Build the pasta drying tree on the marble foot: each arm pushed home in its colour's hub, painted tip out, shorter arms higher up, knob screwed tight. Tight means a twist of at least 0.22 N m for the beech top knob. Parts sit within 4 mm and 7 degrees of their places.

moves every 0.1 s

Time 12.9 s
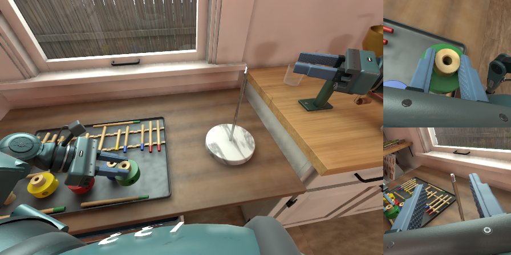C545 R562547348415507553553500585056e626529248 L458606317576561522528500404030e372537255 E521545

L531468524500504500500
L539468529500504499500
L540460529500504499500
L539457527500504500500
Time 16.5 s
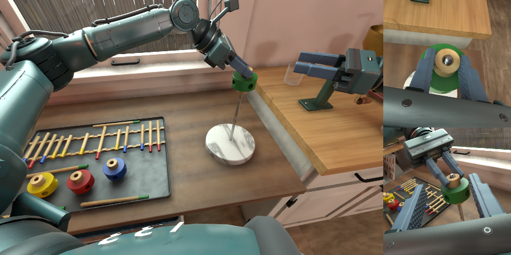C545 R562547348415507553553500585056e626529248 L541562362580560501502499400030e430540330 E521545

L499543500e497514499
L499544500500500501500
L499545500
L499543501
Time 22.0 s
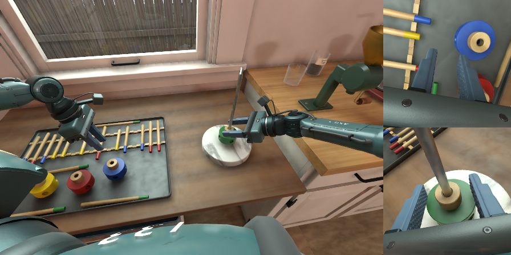C545 R533616363421547539544500590056e597551280 L426612340525597501515497401027e376538279 E521545

L437503487498498514500
L437503487498498513500
L437503485498497513500
L438503486499497513500
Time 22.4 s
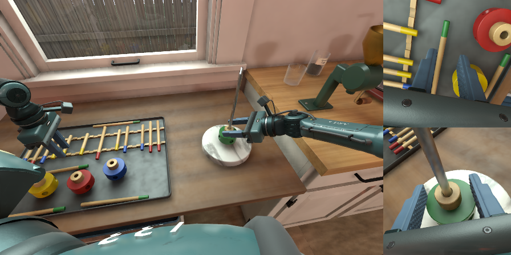C545 R533616363421547539545500590056e597551280 L399614334505600500519499402027e373534268 E521545

L438503486498498513500
L438503487498498513500
L450507489499498511500
L469516493499499507500e500500500
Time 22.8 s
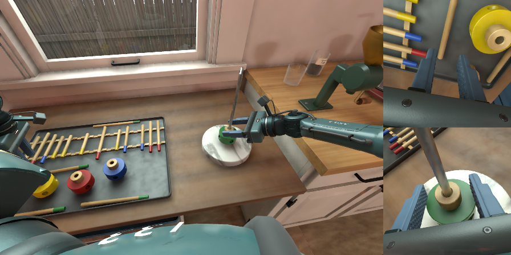C545 R533616363421547539545500590056e597551280 L376615330490599497522500402027e373530262 E521545

L486517497499500504500e500504504
L496509500500500502500
hold
hold
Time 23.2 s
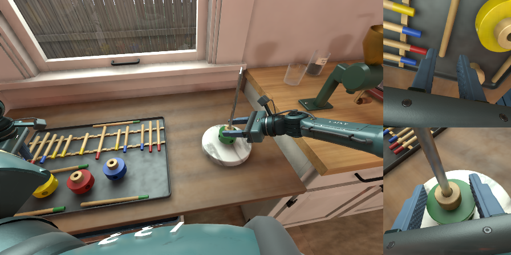C545 R533616363421547539545500590056e597551280 L373620329486599497522500403027e373531264 E521545

hold
L501512501
L503524501
R501501500 L504531502
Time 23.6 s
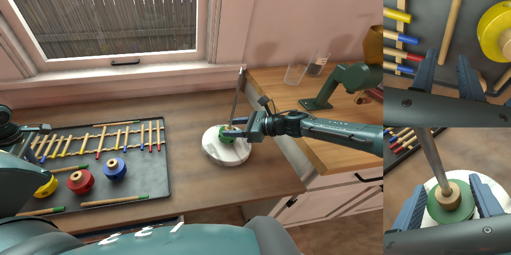C545 R533616363421547539545500590056e597551280 L374627329486599497522500403027e373532266 E521545

R501502499 L503532502
L502528501
R500501499500501500464 L501520501
L500512500
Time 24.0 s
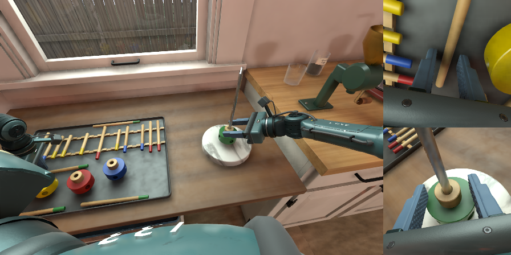C545 R533616362421547540545500589053e598551280 L374637330486599497522500403027e374535273 E521545

L500505500
hold
hold
L500500500500501500473
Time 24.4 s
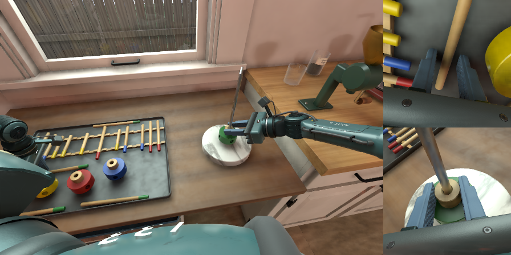C545 R533616362421547540545500589030e598551280 L374638330486599497522500403026e374536274 E521545

hold
L500500500500500500500
hold
hold
hold
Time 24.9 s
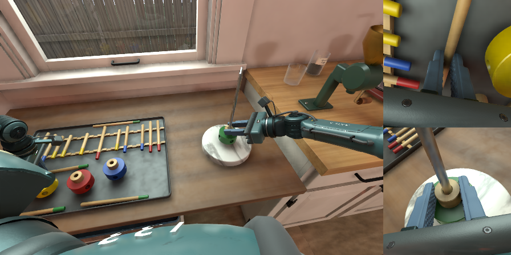C545 R533616362421547540545500589030e598551280 L374638330486599497522500402011e374536273 E521545

L500489500
L500475500500501500500
L502460500500504500500
L505452501500507500500e497491477
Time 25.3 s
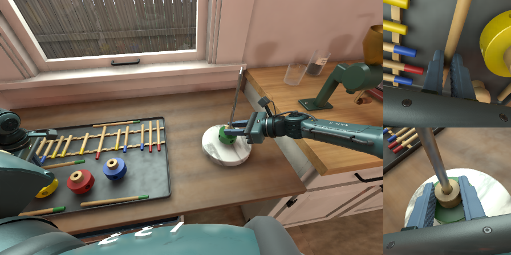C545 R533616362421547540545500589030e598551280 L375628330486599498519500402011e374533268 E521545

R500500500 L512458502500512500500e498496482
L521470504499517500500
L530485506499521500500
L536495508500524500500
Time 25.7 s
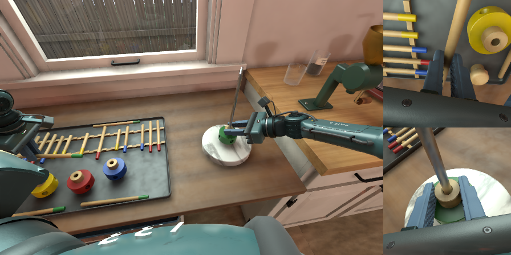C545 R533616362421547540545500589030e598551280 L383614332486599501495500400011e373531263 E521545

L540499508500526499500
L540500508500527499500
L540501507500527500500
L541500507500527500500
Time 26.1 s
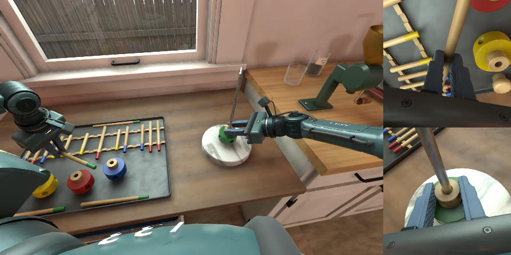C545 R533616362421547540545500589030e598551280 L401614335487599506456500410011e374533269 E521545

L541500508500526500500
L541500508500526500500
L540500508500527500500
L540500507499526499500
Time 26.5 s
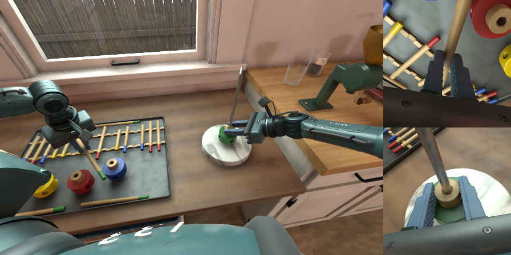C545 R533616362421547540545500589030e598551280 L419614338491599511424500435011e376537278 E521545

L541500507500526499500
L541501507500526500500
L540500507500527500500
L540500507500527500500
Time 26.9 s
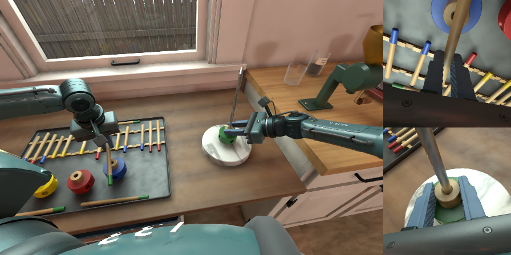C545 R533616362421547540545500589030e598551280 L437614341496599513404500471011e380543289 E521545

L541500507500526500500
L541500507500526500500e518510528
L541500507500526500500e520507528
L541500507500526500500
